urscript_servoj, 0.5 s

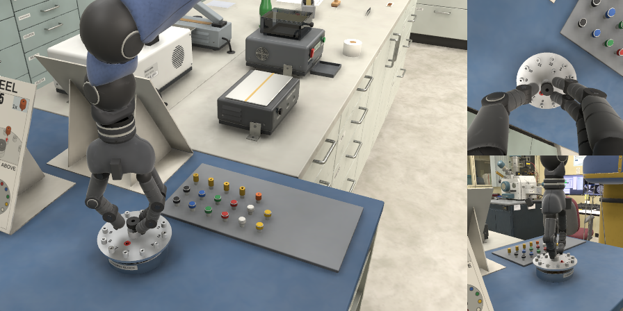R joints 95 1 -124 68 -59 17 -40, 881 91 85, 0 0 -100, -94 -35 0, 22, tips 0 -23 176, 15 22 178, -15 21 178. Torso joints 869. Base. Camera 490 667 659, 27 -79 -55, -95 -32 0
servoj([1.6528, 0.0114, -2.1673, 1.1789, -1.0375, 0.2896, -0.7003])
rq_move(218)
set_thumb([0.000, -0.023, 0.176])
set_index([0.015, 0.022, 0.178])
set_middle([-0.015, 0.021, 0.178])
set_torso([0.869])
set_base([0.000, 0.000, 0.0000])

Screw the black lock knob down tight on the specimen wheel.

servoj([1.7505, -0.0637, -2.3869, 1.2230, -0.8245, 0.4251, -1.5834])
rq_move(219)
set_thumb([0.000, -0.022, 0.176])
set_index([0.015, 0.021, 0.178])
set_middle([-0.015, 0.020, 0.177])
set_base([0.000, 0.000, 0.0001])
